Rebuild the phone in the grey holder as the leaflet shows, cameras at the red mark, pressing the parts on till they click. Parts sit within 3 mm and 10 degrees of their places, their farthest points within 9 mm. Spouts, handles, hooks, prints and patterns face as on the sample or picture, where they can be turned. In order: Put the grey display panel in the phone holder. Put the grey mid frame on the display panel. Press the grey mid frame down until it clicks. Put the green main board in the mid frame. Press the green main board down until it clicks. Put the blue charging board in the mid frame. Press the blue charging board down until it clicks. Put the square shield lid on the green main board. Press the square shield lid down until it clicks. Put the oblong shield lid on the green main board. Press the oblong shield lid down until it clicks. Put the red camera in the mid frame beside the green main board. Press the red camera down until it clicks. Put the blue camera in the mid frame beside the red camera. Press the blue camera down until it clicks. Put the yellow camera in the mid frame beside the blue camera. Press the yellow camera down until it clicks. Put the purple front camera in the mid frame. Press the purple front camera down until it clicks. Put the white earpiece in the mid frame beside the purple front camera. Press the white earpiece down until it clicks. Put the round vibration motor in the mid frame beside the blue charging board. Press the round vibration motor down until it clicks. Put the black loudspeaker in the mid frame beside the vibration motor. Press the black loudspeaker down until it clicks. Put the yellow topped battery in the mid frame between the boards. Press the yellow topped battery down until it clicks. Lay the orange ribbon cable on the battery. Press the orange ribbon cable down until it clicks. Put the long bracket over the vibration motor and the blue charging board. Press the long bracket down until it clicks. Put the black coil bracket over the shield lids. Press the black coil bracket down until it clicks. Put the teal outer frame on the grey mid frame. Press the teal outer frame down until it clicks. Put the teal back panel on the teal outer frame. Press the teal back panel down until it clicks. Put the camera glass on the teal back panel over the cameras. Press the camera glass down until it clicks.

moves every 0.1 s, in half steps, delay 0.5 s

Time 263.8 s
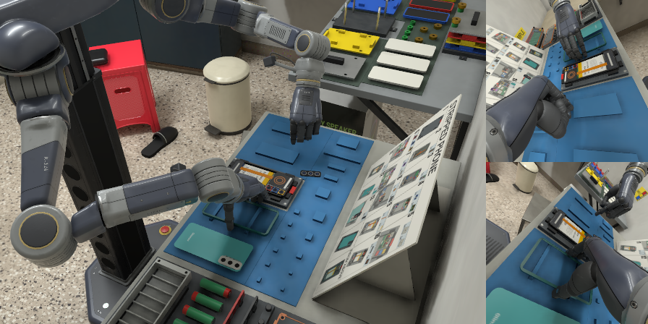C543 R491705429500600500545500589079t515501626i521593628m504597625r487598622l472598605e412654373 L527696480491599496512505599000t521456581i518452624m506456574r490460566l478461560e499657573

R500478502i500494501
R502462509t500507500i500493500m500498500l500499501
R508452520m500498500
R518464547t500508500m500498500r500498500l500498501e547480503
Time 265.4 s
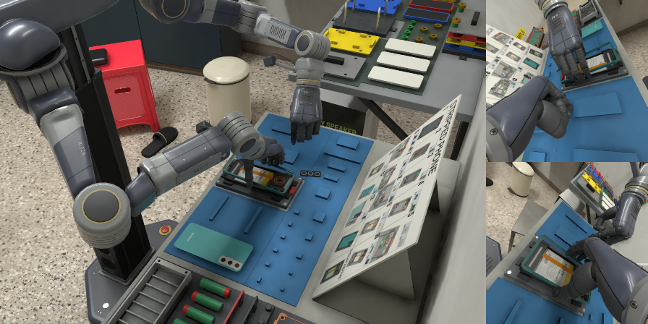C543 R503701456500600499545501589074t515503625i520592626m504593625r487593622l472591608e436651380 L527696480491599496512505599000t521456581i518452624m506456574r490460566l478461560e499657573

R496500499499500498500
R496500499499500494500
R496500499498500491500
R496502499498500491500
R496504499
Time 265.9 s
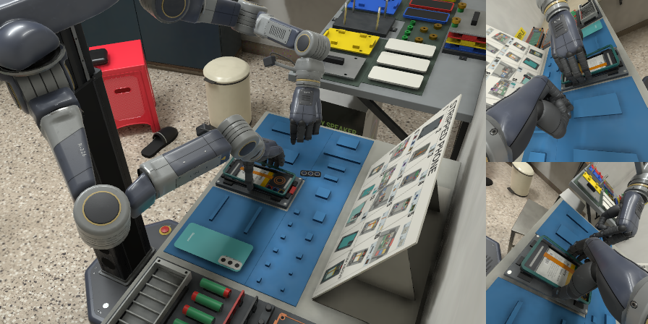C543 R503702456500600500545500589074t516503625i520592626m504593625r487593622l472591608e435652380 L527696480491599496512505599000t521456581i518452624m506456574r490460566l478461560e499657573

R496504499
R498504500
R498504500
hold
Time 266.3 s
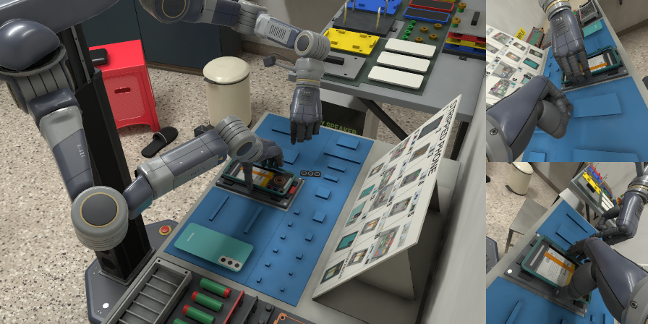C543 R503702456504600499545499589074t515503625i521592626m504593625r487593622l472590609e434652380 L527696480491599496512505599000t521456581i518452624m506456574r490460566l478461560e499657573

hold
hold
Rt500506500i500495500m500498500r500499500
Rt501500500i500499500m500499500r500500501
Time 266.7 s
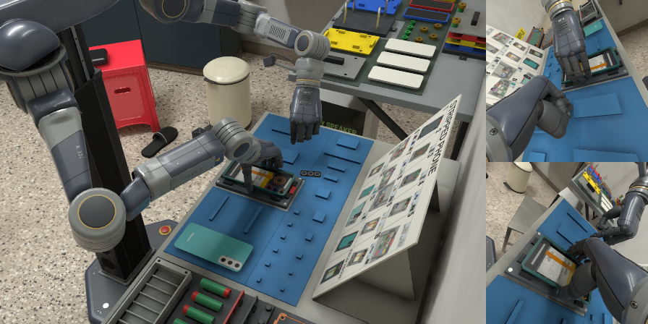C543 R503703455506600498545499589074t515503625i521592626m504593625r487593622l472590609e433653380 L527696480491599496512505599000t521456581i518452624m506456574r490460566l478461560e499657573

Rt500499500i500502500m500502500r500502500l500501499
Rt500498500i500503500m500503500r500503500l500503499
Rt500497500i500504500m500505500r500505499l500504498
Rr500504500
Rt500497500m500503500r500503500l500505498
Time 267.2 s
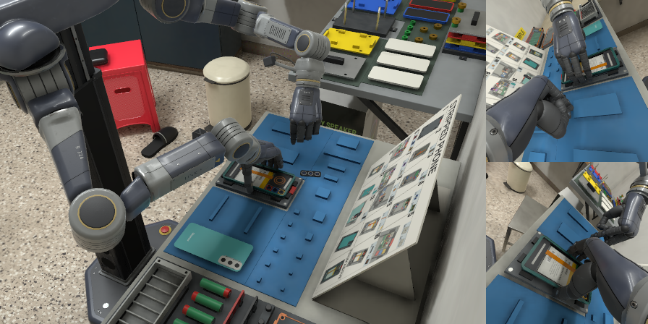C543 R503703455506600498545499589075t515503625i521592626m504593625r487593622l472590609e433653380 L527696480491599496512505599000t521456581i518452624m506456574r490460566l478461560e499657573

Rt500497500i500501500l499507497
Rt499497500i500502500l499507497
hold
R498494500t500499500
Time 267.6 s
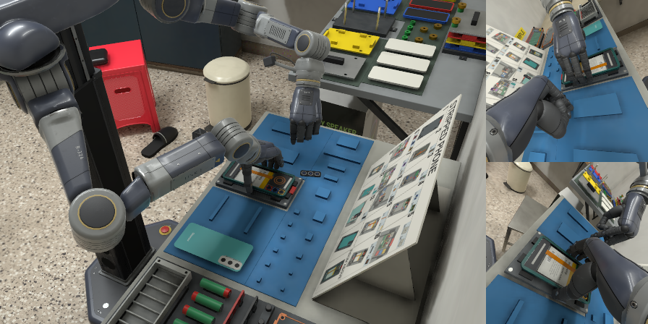C543 R503703455506600498545499589082t516499625i521596626m504597625r487597622l472593608e433653380 L527696480491599496512505599000t521456581i518452624m506456574r490460566l478461560e499657573

R498482501t500499500l500502499
R498478501499500504500e515480499
R500482500500500510500
R502490499501500513500
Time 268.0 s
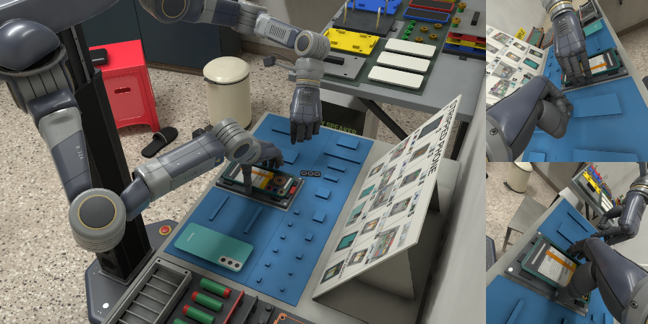C543 R503703455506600498545499589088t515496625i521598626m504599625r487599622l472597606e433653380 L527696480491599496512505599000t521456581i518452624m506456574r490460566l478461560e499657573

hold
R498498500
hold
hold
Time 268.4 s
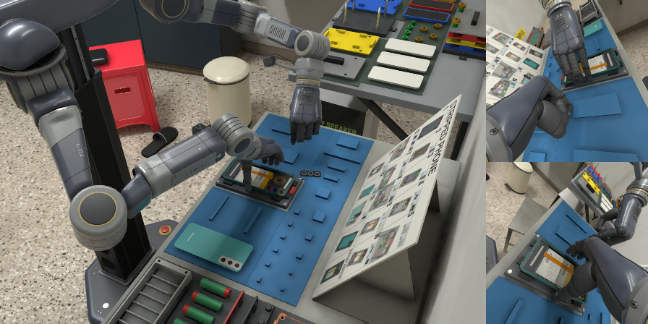C543 R503700455504600498545500589089t515494625i521599626m504599625r487599622l472598606e434651379 L527696480491599496512505599000t521456581i518452624m506456574r490460566l478461560e499657573

hold
Rt500503500i500498500m500496500r500496500l500496502
Rt500511500i500490500m500488500r500489500l500489503
Rr500489500l500490503
Rt500509500i500491500m500490500r500490500l500496501
Rt500502500i500498500r500495500l500499500
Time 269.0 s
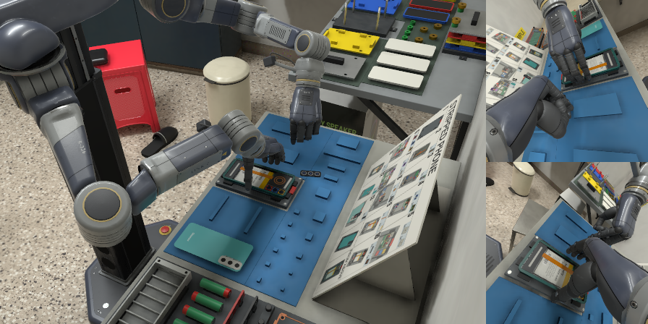C543 R503699455499600499545502589089t515494625i521599626m504599625r487599622l472598606e436650380 L527696480491599496512505599000t521456581i518452624m506456574r490460566l478461560e499657573

Rt500502500i500498500
Rt500502500i500498500
hold
Rt500502500i500498500
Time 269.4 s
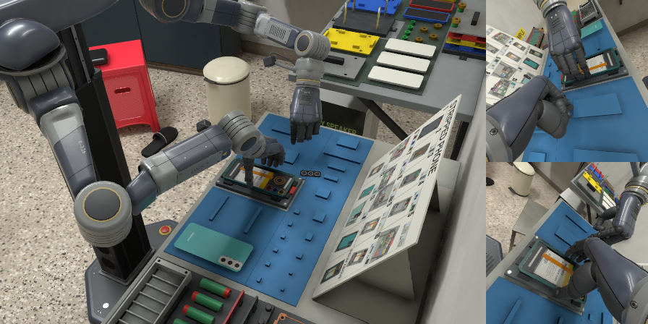C543 R503699455499600499545502589069t515504625i521589626m504588625r487589622l472588609e436650380 L527696480491599496512505599000t521456581i518452624m506456574r490460566l478461560e499657573

Rt500502500i500501500m500499500
Ri500500499m500500499
Rt500502500m500499500
Rt500508500i500496500m500498500
Rt500501499i500499500m500499500
Rt500498499m500501500
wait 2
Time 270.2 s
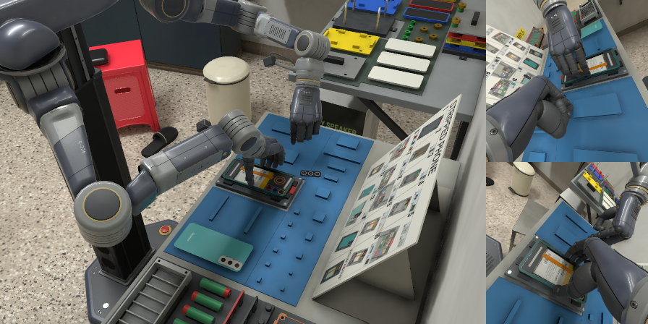C543 R503699455499600499545502589061t515509625i521586625m504584625r487585622l473587609e436650380 L527696480491599496512505599000t521456581i518452624m506456574r490460566l478461560e499657573

R498504500
R498510500
R498512500
R496516499
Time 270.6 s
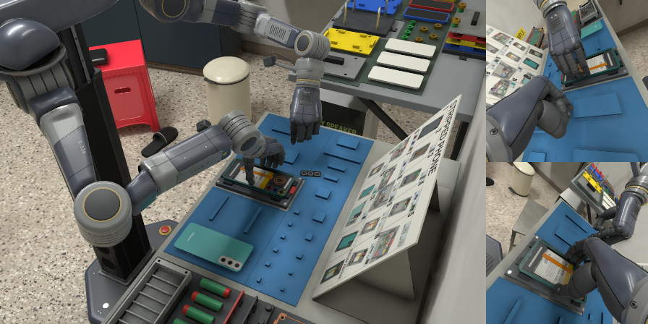C543 R503699455499600499545502589058t515511624i521584625m504583625r487585622l473587609e436650380 L527696480491599496512505599000t521456581i518452624m506456574r490460566l478461560e499657573

R496522499
R497526497t500501501i501501501
hold
hold
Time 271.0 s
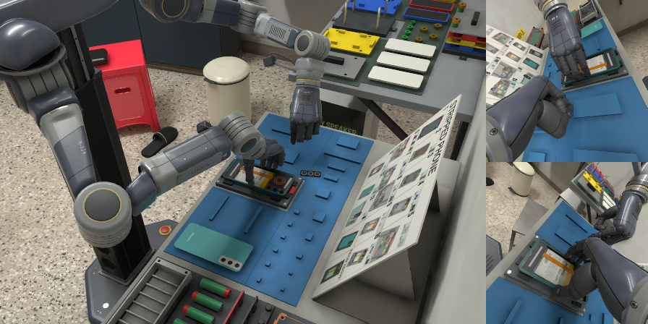C543 R503700455499600499545501589060t515509624i521584625m504584625r487585622l473587609e436650380 L527696480491599496512505599000t521456581i518452624m506456574r490460566l478461560e499657573

hold
hold
R495514497t500497500i500507501m500505500r500504500l500501500 L493498494500498500500
R493502496t500487500i500517500m500513500r500512500l500508498 L483498484498496500500
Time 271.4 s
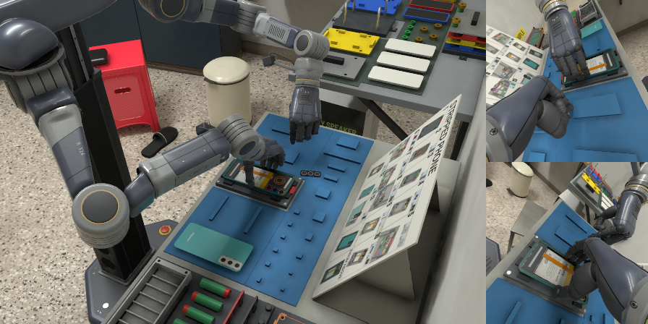C543 R503701456500600501546499589060t515508624i521583625m504584625r487585622l473587609e435652380 L526696480491599496512505599000t521456581i518452624m506456574r490460566l478461560e499657573

R489484487496500501500t500485499i500517499 L469500472497492497500
R482468473t500489499i501517498m500512500e482480479 L455500463495488497500
R470472446500500500500t500498500i500502500m500506500l500504499e458482470 L440500451495486497500
R457486422t500501500i500496500m500501500l500503499 L430500440493482496500
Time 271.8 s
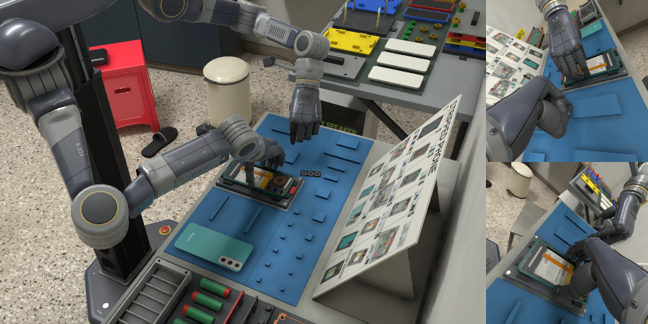C543 R503701455500600501546499589060t515509625i521583625m504584625r487585622l473587609e435652380 L526696480491599496511505599000t521456581i518452624m506456574r490460566l478461560e499657573

R451496411m500498500 L426500431493480496500
R450500408t500501500i500497500e413506476 L424500429493480496500e504526464
R450500406500500500500e414500480 L422502430493480494500
R450500408e417500487 L423502433491480494500
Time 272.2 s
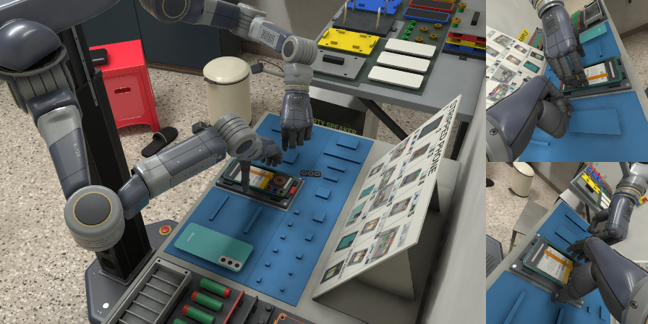C543 R501697451500600499545501589090t515495624i522603625m504598625r487597622l472595607e433650378 L520696473493599493505508600000t521456581i518452624m506456574r490460566l478461560e498659573

R451500411500500500500e424500492 L423500433491480496500
R454500415e433502499 L425500433491480496500
R462504427500500500500e448502502 L426502431491480494500
R470508446e462502503 L426502431493478494500
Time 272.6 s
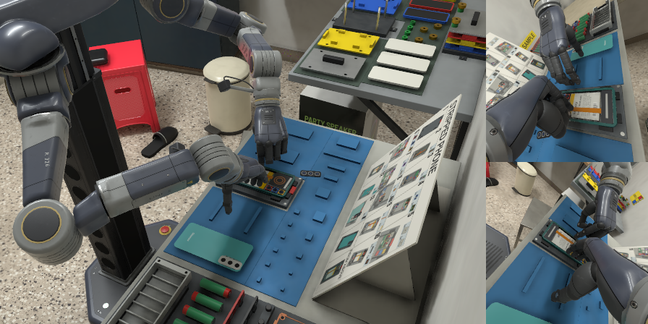C543 R490696431500600500546500589086t515497624i521597625m504597625r487597622l472597606e416650371 L504697458497599487491513599000t521456581i518452624m506456574r490460566l478461560e498664567

R483516469e481500502 L426502431493478496500
R493520488 L425502433491480496500
R498512500500500500500 L427502436491480494500
L430502439491482494500
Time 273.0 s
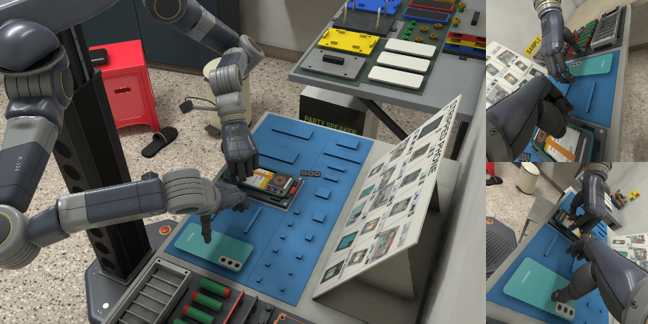C543 R480696412501600501546499589085t515497624i521597625m504597625r487597622l472597606e398651370 L487697442503598480477520595000t521456581i518452624m506456574r490460566l478461560e495676553

R500500502 L440508447491482494500
L456516459491482496500e483496441
L477520476491484496500
L494520492493488496500
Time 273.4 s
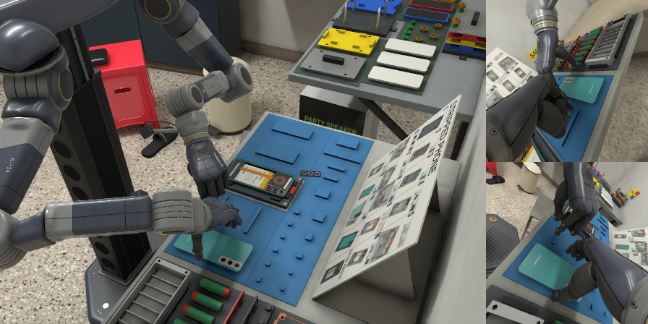C543 R477700406501600501546499589085t515497624i521597625m504597625r487597622l472597606e392651370 L471698427509597476463525589000t521456581i518452625m506456574r490460566l478461560e487685532

L498514500
L498504501500498500500
hold
L500498502
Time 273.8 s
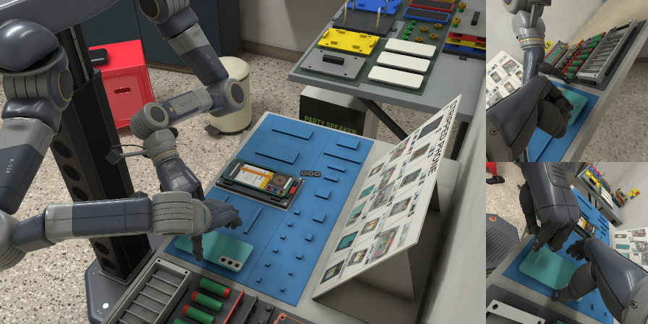C543 R477700406501600501546499589085t515497624i521597625m504597625r487597622l472597606e392652371 L461700416516595473452532582000t521456581i518452625m506456574r490460566l478461560e481686515

hold
hold
R499498504 L499498504
R501496504 L501498506
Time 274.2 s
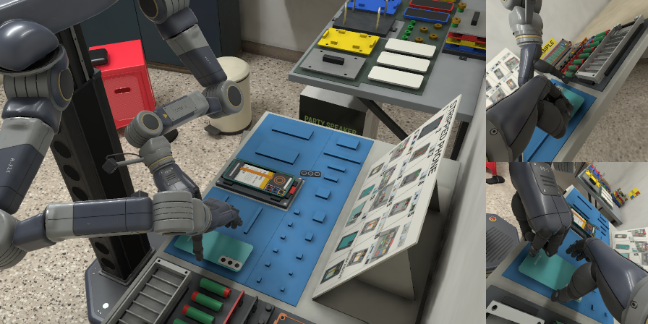C543 R477700406501600501546499589085t515497624i521597625m504597625r487597622l472597606e392652371 L460702415518594472449534579000t521456581i518452625m506456574r490460566l478461560e480686514

hold
R499498504
hold
hold
R497504503499500498500 L500502502
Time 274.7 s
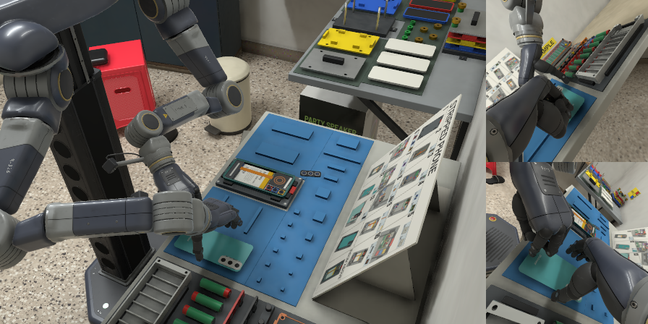C543 R477700406501600501546499589085t515497624i521597625m504597625r487597622l472597606e392652371 L460702415518594472449534579000t521456581i518452625m506456574r490460566l478461560e480686514

R497510503497500493500 L500506502
R497516503496500491500 L497508503
R497520503494500490500 L497506503498500500500
R497520503496500493500 L500504502
R497514503 L500504502
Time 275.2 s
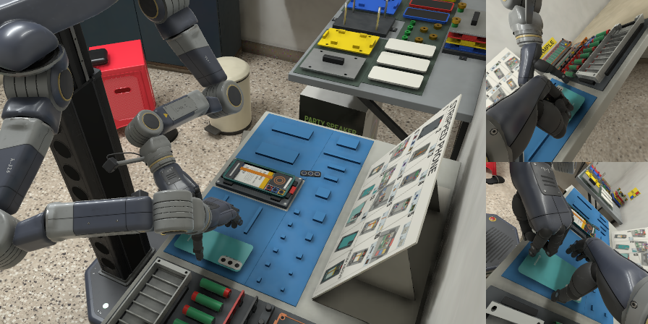C543 R477700406501600501546499589085t515497624i521597625m504597625r487597622l472597606e392652371 L461702416518594472449534579000t521456581i518452625m506456574r490460566l478461560e480686514

R499506504 L500504502
hold
Li499500500
hold
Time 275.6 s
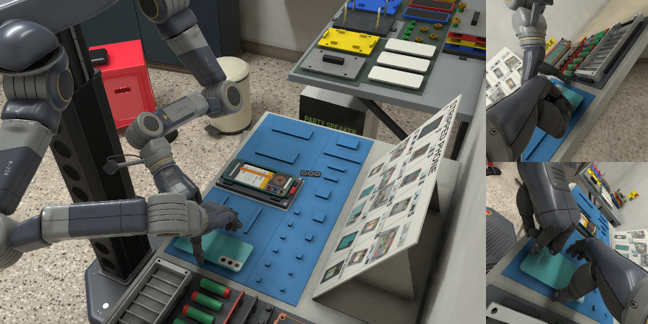C543 R477704406507600498545499589085t515497624i521597625m504597625r487597622l472597606e389654372 L460704416519594471449534579000t521456581i518452625m506456574r490460566l478461560e479687515

hold
R500500502 Li500499500
R500502502501498502500
R500502502501498504500
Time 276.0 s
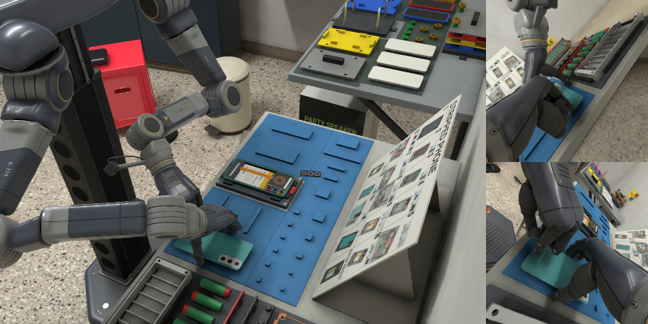C543 R477705406508600498546499589085t515497624i521597625m504597625r487597622l472597606e388656373 L461705416519594471449534579000t521456581i517453624m506456574r490460566l478461560e479687516

R500502502501500504500
hold
Li499497501
hold
Li499496501
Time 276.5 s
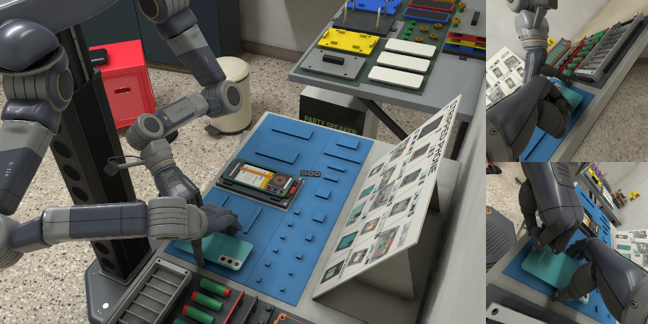C543 R477705406507600498545498589085t515497624i521597625m504597625r487597622l472597606e389656373 L461705416519594471449534579000t521456580i518454624m506456574r490460566l478461560e479687516

Rt500504500i500495500m500496500r500496500l500497502
Rt500505500i500494500m500495500l500496502 L500500502
R500498502i500494500m500495500r500496500 Li499496501
Rt500504500i500496500m500495500r500496500l500497501
Rt500504500m500499500
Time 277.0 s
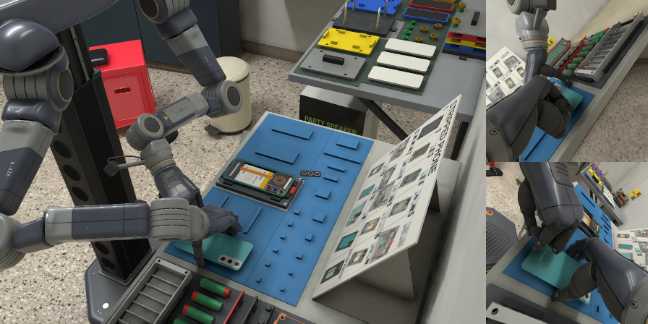C543 R477706406505600499545499589085t515497624i521597625m504597625r487597622l472597606e389655373 L461705416519594471449534579000t521456581i517453624m506456574r490460566l478461560e479687516

Rt500504500i500497500m500499500r500493500l500496501 Li499497501
Rt500504500i500497500m500499500r500494500l500495501 Li500498501
Ri500496500r501500500l500495501 Li500499500
Rr500501500 L499498504i500501500
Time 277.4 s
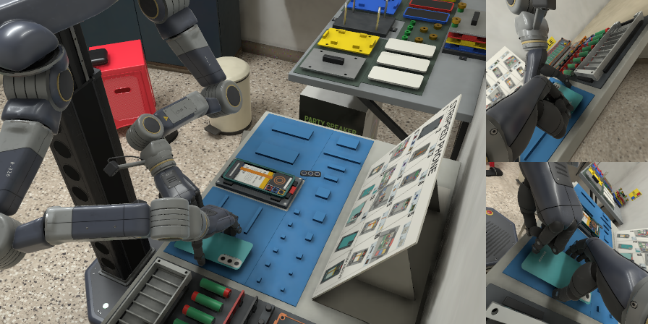C543 R477706406505600499545499589075t515501624i521591625m504592625r487593622l472594608e389655373 L461705415519594471449534579000t521456580i517453624m506456574r490460566l478461560e479687516

Ri500498500 L499488504
R500496502 L499474504
R500488502t500503500 L500454502
R499476504t500502500 L503442507
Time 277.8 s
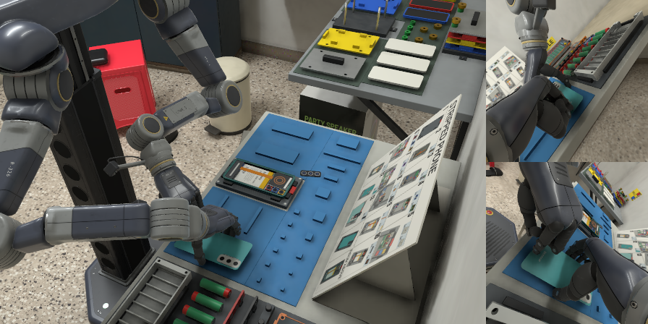C543 R477706406505600499545499589072t515503624i521589625m504590625r487588622l472588609e389655373 L461705415519594471449534579000t521456581i517451625m506456574r490460566l478461560e479687516

R503458513 L518450537503502503500e517496514
R511450523i500499500 L537468568505506505500e511510560
R524464547e538480488 L544486582507508506500e495520591
R533484569t500502500e553490492 L544496584507508506500e467526597
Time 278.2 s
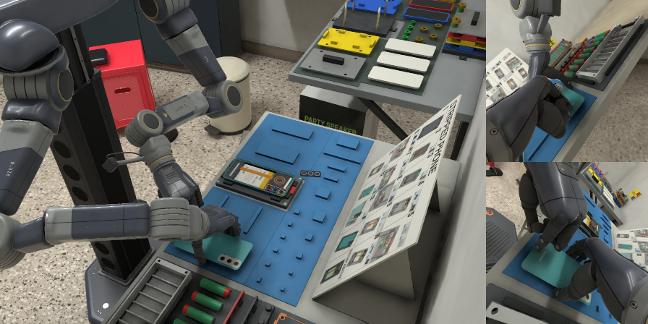C543 R477705406505600499545499589071t515503624i521589625m504590625r487590622l472586609e389655373 L460701416518594471449534579000t521456581i517452625m506456574r490460566l478461560e479687515

R538494577e562498498 L543498580505506505500e464520594
R536498574502500500500e566502501 L542498576505506503500e503496585
R538498575e568500506 L542498574507506504500e548468585
R542500584e578500510 L548500583509506506500e557450600
